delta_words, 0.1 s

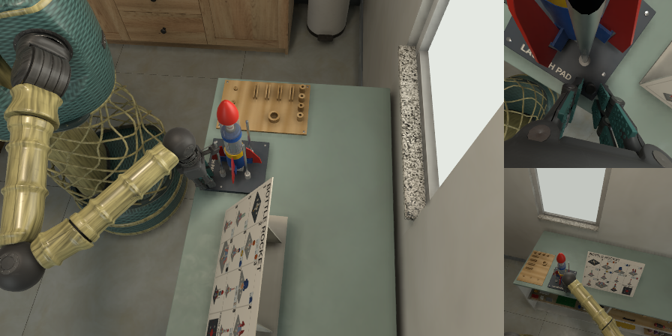R -216 1195 600, 15 99 3, 18 0 -98, 27. Base. Camera 1236, -5 88 47, 100 6 0

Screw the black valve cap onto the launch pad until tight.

R right 3 near 6 ccw 22 B500500500
